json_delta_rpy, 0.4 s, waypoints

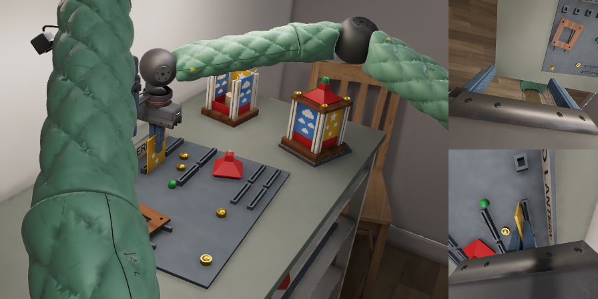R 915 -64 69, 0 0 -100, 99 11 0, 3. L 687 363 340, 0 0 -100, 0 -100 0, 110. Base. Camera 216 852 709, 42 -77 -48, -85 -52 8

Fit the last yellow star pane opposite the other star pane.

{"right": {"position": {"x": 2.8, "y": -27.3, "z": 64.7}, "rotation": {"roll": -0.6, "pitch": 0.0, "yaw": -12.9}, "grip": 0.00}, "left": {"position": {"x": -0.3, "y": 0.1, "z": 0.2}}}
